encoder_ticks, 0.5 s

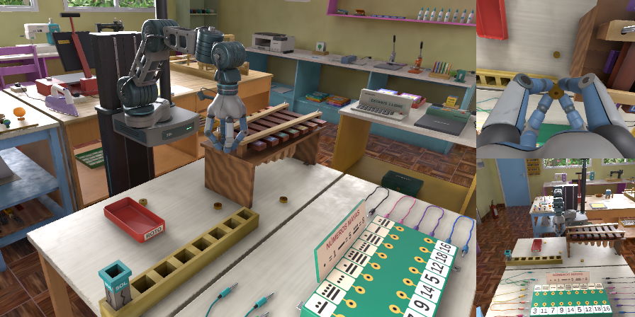R joints 55 -53 30 71 0 78 -52, 606 -152 244, 0 0 -100, 63 77 0, 21, tips 0 -19 157, 20 0 157, 0 21 157, -19 0 157. Torso joints 566. Base. Camera 1201 -846 642, -56 71 -44, 77 64 5
2678,1441,2393,2856,2043,2941,1451,21,0,-19,157,20,0,157,0,21,157,-19,0,157,566,0,0,2048

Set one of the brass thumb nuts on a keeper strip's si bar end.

2598,1421,2355,2825,2060,3015,1414,6,0,-3,149,-3,0,144,0,-4,144,4,0,144,566,0,0,2048
